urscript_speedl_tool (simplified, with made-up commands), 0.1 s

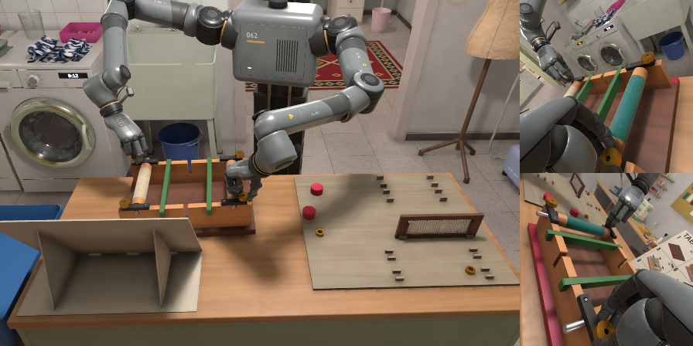R -363 710 1041, 3 100 -2, 71 -3 -71, 20, tips 16 28 123, 25 64 124, 6 66 125, -13 41 59. L -35 708 861, -4 100 2, 80 5 -60, 20, tips 17 -28 123, 25 -64 125, 6 -65 125, -13 -41 58. Base. Camera 839, 1 60 80, 100 -1 0

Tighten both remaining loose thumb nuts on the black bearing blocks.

right: speedl(in_tool([0.000, 0.000, 0.000, -0.02, -0.04, 0.68]), a=5)
right: rq_move(241)
right: set_thumb([0.000, 0.000, 0.000])
right: set_index([0.000, 0.000, 0.000])
right: set_middle([0.000, 0.000, 0.000])
right: set_ring([0.000, 0.000, 0.000])
left: speedl(in_tool([-0.001, 0.007, 0.006, -0.01, 0.07, 1.08]), a=5)
left: rq_move(242)
left: set_thumb([0.000, 0.000, 0.000])
left: set_index([0.000, 0.000, 0.000])
left: set_middle([0.000, 0.000, 0.000])
left: set_ring([-0.001, -0.009, -0.011])
set_base([0.000, 0.000, 0.00])
